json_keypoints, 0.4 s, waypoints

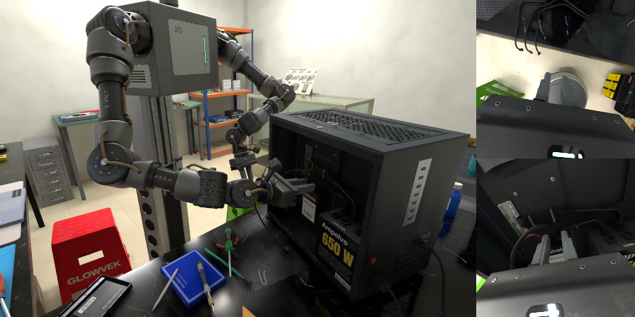R 599 -125 999, 61 79 -11, 79 -61 -7, 23. L 318 79 850, 34 -14 -93, -38 -93 0, 20. Base. Camera 730 -763 1321, -45 82 -36, 88 47 -2
{"right": {"points": [526.6, -219.1, 1011.7, 582.5, -111.3, 1000.5, 616.2, -137.7, 997.4]}, "left": {"points": [276.8, 95.4, 961.3, 310.6, 60.5, 849.8, 325.6, 97.5, 849.9]}, "base": [0.0, 0.0, 0.000]}

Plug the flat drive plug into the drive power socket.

{"right": {"points": [541.9, -203.2, 994.2, 606.7, -101.8, 995.3, 622.4, -113.7, 992.2]}, "left": {"points": [276.9, 95.5, 961.2, 310.7, 60.6, 849.7, 325.6, 97.6, 849.8]}}
